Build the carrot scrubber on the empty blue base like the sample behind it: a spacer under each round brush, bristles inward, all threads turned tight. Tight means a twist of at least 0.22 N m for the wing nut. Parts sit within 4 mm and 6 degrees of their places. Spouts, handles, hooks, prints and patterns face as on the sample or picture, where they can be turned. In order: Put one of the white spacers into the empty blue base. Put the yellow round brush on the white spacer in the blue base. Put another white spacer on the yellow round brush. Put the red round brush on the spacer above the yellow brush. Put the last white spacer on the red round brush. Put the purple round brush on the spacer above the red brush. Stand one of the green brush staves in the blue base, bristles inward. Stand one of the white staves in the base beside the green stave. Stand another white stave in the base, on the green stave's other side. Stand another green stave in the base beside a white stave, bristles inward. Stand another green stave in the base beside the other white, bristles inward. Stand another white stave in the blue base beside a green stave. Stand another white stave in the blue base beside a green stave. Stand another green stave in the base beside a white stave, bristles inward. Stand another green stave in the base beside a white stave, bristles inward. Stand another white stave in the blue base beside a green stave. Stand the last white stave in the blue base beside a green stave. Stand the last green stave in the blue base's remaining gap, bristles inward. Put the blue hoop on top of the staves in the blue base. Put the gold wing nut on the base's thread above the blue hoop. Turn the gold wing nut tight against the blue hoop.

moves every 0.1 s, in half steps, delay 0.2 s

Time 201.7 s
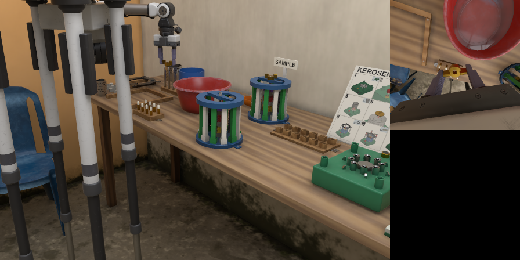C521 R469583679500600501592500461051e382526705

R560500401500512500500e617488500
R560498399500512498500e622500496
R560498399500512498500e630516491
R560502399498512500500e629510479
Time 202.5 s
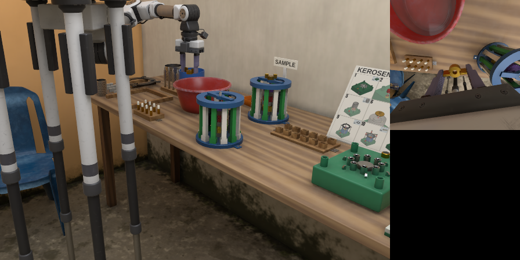C521 R494584637499600500583500444051e432527704

R554500396498512500500e612530438
R552500396498514500500e603524429
R552500396500512500500e590504421
R548500397500512498500e580498416
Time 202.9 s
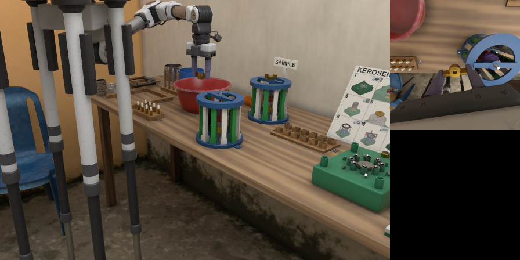C521 R505584616500600500578500437051e456528692

R541500409500510498500
R533502432500510500500
R518500462
R507500487
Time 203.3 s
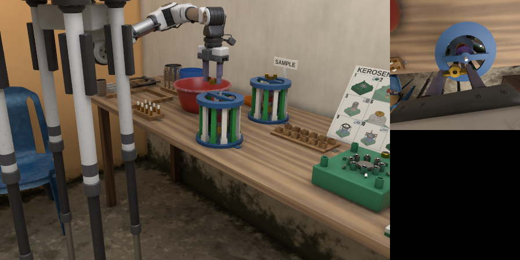C521 R515584595500600500572500431051e473529675

hold
hold
R513510509
R524520516
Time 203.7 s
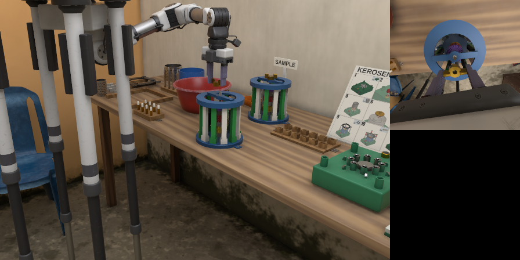C521 R518584590500600500570500429051e476529671

R522526516498500500500
R513524509
R504520504500500498500
R502518500
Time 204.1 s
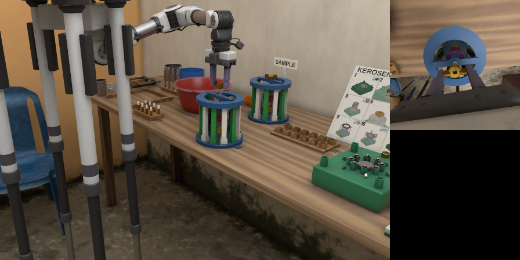C521 R521587593500600500570500429051e476531672

R500516500
R500514500
R500510502
hold
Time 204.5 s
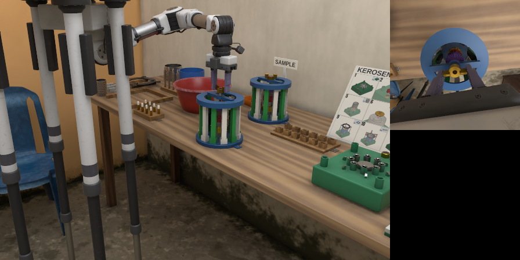C521 R522591593500600500570500429051e476533672

R502500502
hold
R502500502500508500500
R502500502500548500500
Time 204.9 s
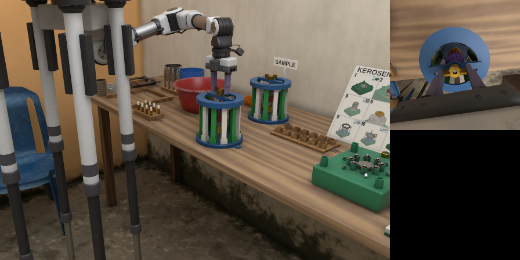C521 R522592593500600500570499429051e476533672

R500500502500594500500
R500500500500620498500
R500500500500626498500e508532501
R500500500500626498500
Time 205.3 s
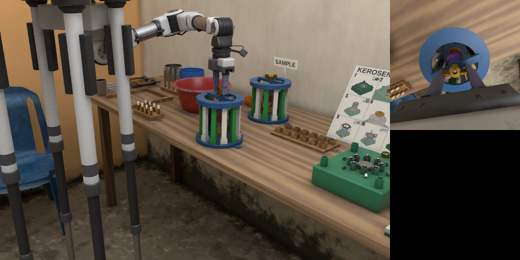C521 R522592593500600500534500406051e477535673

R500500500498626498500
R500500500498624498500
R500500500498624498500
R500500498498626498500
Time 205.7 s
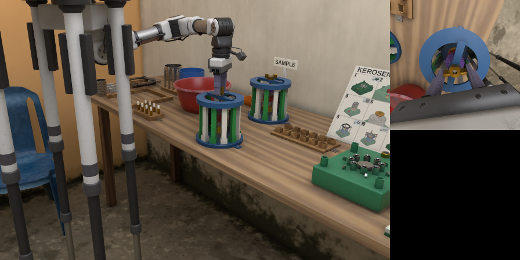C521 R522592593500600500448500414051e478541673

R500502498498618498500
R500500498498576498500
R500500498498530500500
R500500498498506500500
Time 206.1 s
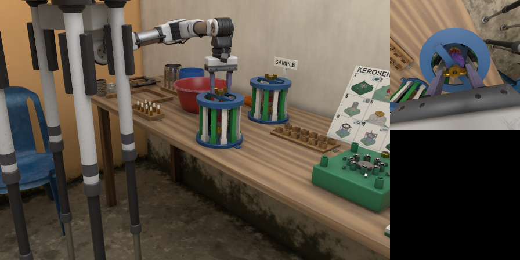C521 R522592593500600500402500480051e479544673

hold
hold
R500502498498500500511
hold
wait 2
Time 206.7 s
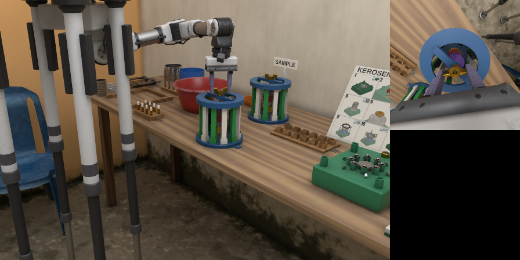C521 R522592593500600500401500487051e479545673

R500500500
hold
R498498504
R496488521e491502513
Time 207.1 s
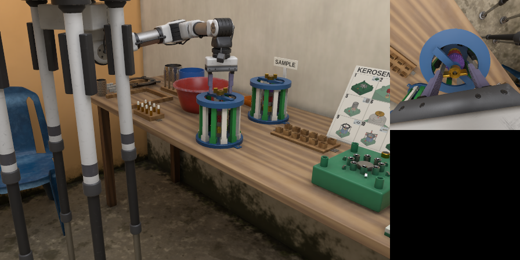C521 R522593593500600500401500487062e479545673

R500478538
R524482540
R551494529500496500500
R562500512500482502500
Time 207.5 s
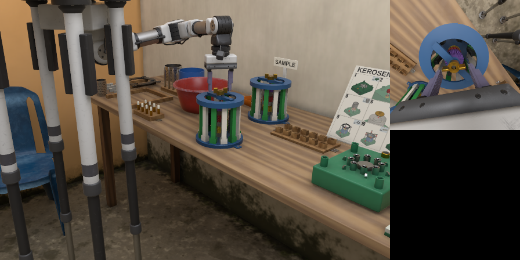C521 R521590596500600500401500487062e477545676

R556502500500466502500
R541500486502458500500
R523500472502456498500
R498500464502456498500
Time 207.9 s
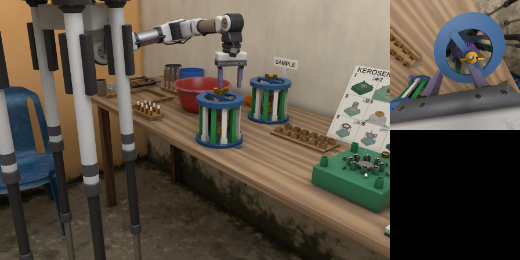C521 R532589600499600499403499475062e479544673

R476500464500456500500
R454500481500456500500
R441500498498456500500
R442498522500456500500e472500543
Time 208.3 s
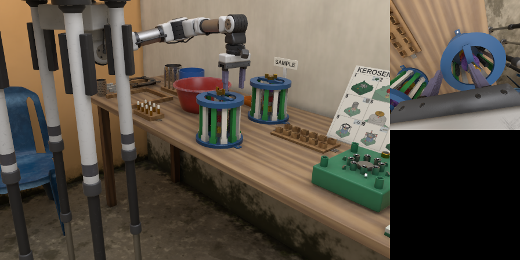C521 R533589594500600500416500446061e481542668

R454498543500456500500
R474500557500456502500
R496502559500456502500
R519502544500456502500
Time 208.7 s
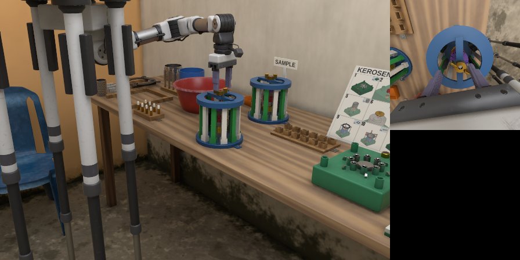C521 R522589597501600500437500423062e476542676

R533500529500456502500
R536500502500456500500
R530500479502456500500
R512500459502456500500
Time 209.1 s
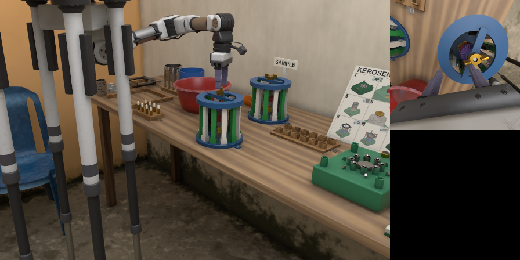C521 R524590606500600499464499407062e472541681

R491500451500456500500
R465502455500456498500
R446500467500456500500
R437500490500456500500
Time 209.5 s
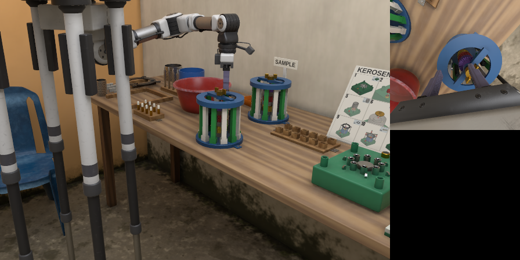C521 R527590600500600500495500400062e476538675

R437500514500456500500
R453500535500456500500e466492540
R476500545498456502500e466498540
R502500542498456502500e475496527
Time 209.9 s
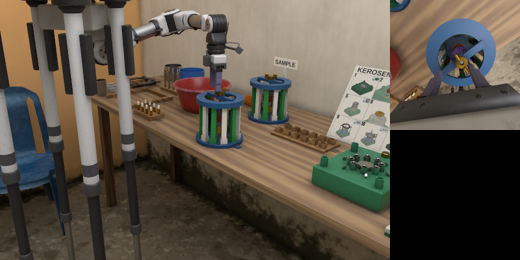C521 R516590598501600500526500403062e473535678

R521500532500456502500e489496509
R535500507502456502500
R539502484502456500500
R530502461500456500500
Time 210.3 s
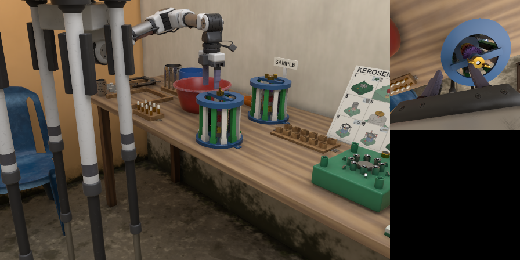C521 R514590605500600499554499416062e467534684

R513500446500456500500
R490500439500456500500
R468500443500456498500
R450500461500456498500
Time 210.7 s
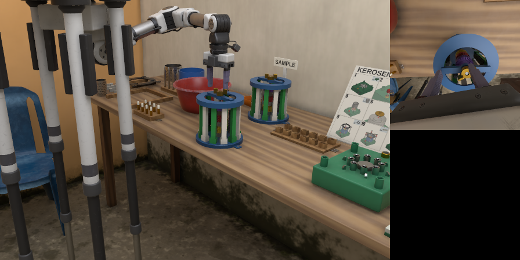C521 R520590601500600500575500434062e472531677

R442500484500456500500
R451500509500458502500
R465500528498458502500e473492531
R491500535500456500500
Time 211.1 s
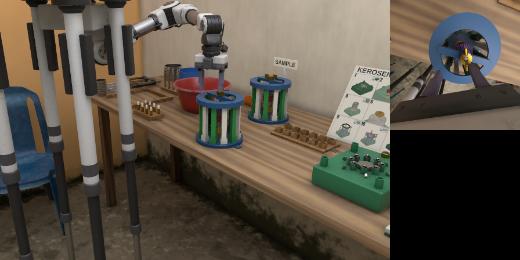C521 R512590591501600500594499465063e473526673

R514500535500458500500
R533490527500472502500
R544482514
R559484484
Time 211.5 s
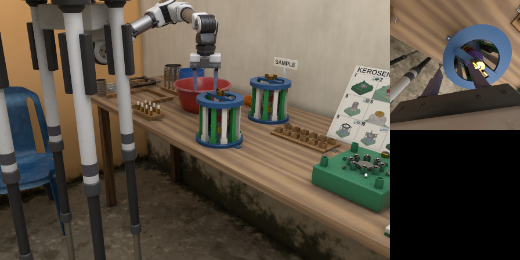C521 R508590596501600500600499491062e468524678

R564492459
R544500461
hold
hold
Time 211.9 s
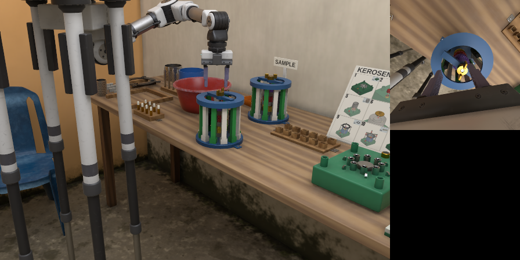C521 R519587595499600500600501499062e473524673

hold
R500522500500520498500
R500540498500536500460
R500534500500528500460
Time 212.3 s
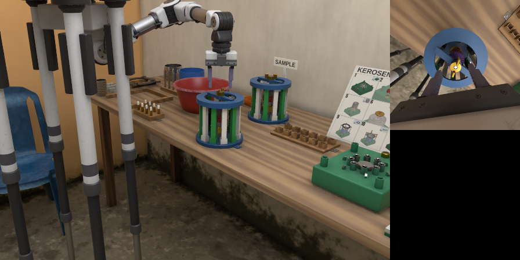C521 R521587593500600500600500499062e474525671

R500514500500512500460
R500502500
R500500500500500500460
R500500500500500500461
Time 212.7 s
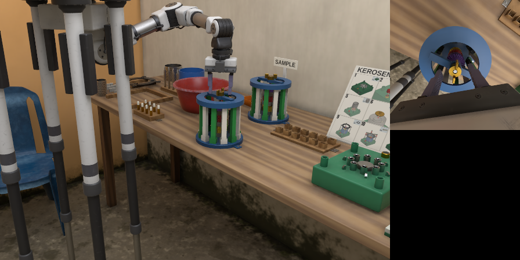C521 R522593593500600500598500482061e475528671

hold
hold
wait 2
R498500500500544500500
R498500500500590500500e507530507
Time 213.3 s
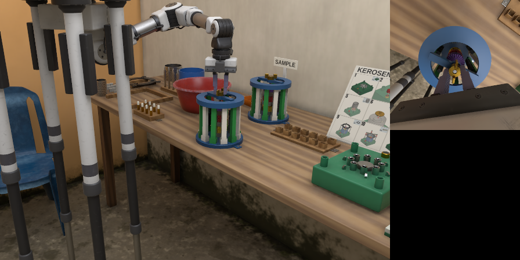C521 R522593593500600500598500481025e476528671

R498500502500614500500
R500500502498618500500
R500500502498618500500
R500500500498616498500
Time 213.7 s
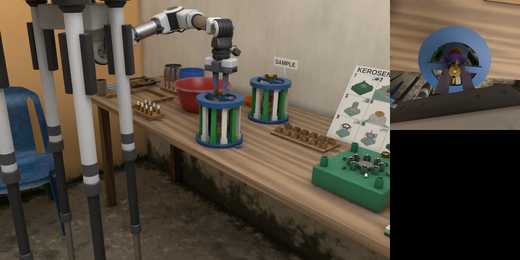C521 R521593593500600500577500436025e477533672

R502500500498616498500
R502500500498616498500
R502500500498616498500
R502500500498610500500e504530504
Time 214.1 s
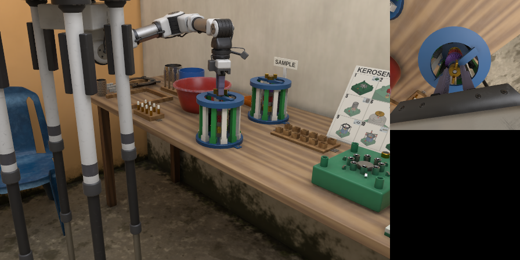C521 R521593593500600501505501400025e478537673

R502500498498572500500
hold
hold
hold
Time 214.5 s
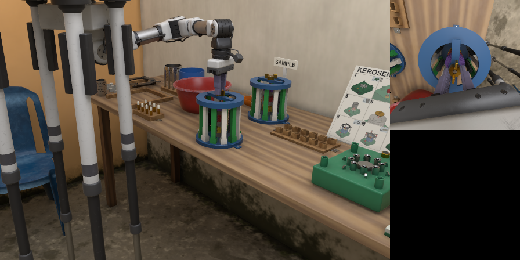C521 R521593593500600501439501421025e479542673

R502498498496544500500
R502500498496588500500
R502500498496608500500
R500500498498610500500
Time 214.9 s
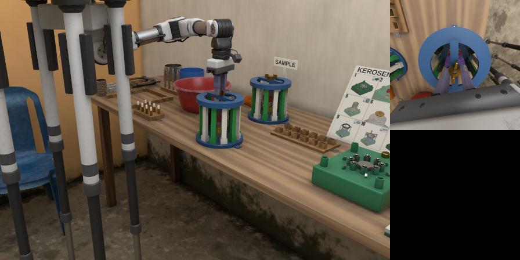C521 R521593593500600501430501429025e479543673

R500500496498612500500
R500500496498612500500
R500500496498610500500
R498500496498610500500
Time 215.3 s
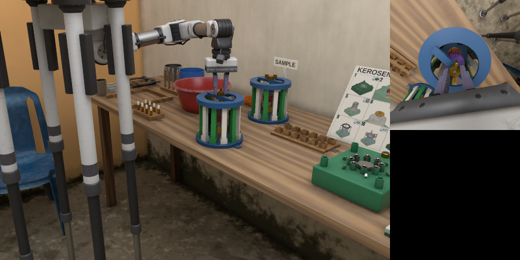C521 R522593593500600501401500488025e479545673

R498500498498612500500e504522498
R498500498498612500500
R496500498498612502500e498496502
R496500498498612502500e496482502
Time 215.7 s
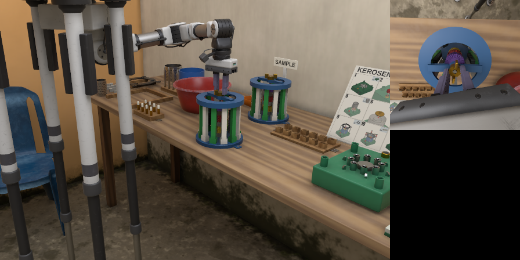C521 R522594593501600501428500569025e480548673

R496500498498612502500
R496500498498612500500
R496500500498612500500
R498500500500608500500
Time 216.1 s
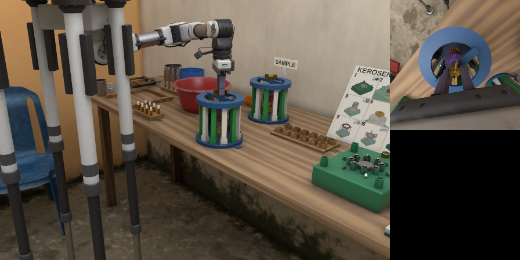C521 R522594593501600500497500600025e480547673

R500500500500572500500
R500500500500532500500
hold
hold
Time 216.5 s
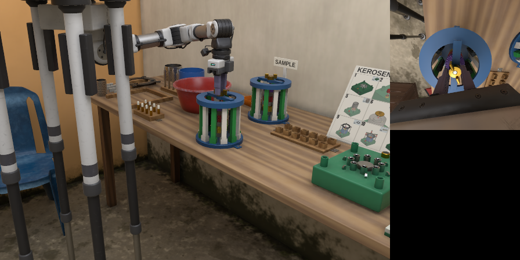C521 R522594593500600500560500580027e480549673

R500500500500500500520
hold
hold
hold
